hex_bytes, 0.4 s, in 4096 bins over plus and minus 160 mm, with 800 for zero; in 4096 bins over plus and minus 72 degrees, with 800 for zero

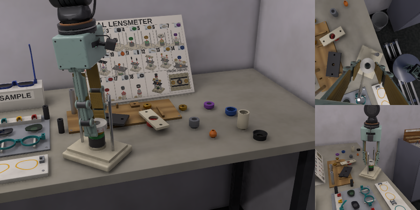R -169 444 856, 9 100 -2, -22 0 -98, 56. Base. Camera 547, 0 42 91, 100 1 0

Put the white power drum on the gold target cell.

80180B8067F28037FE959800800800
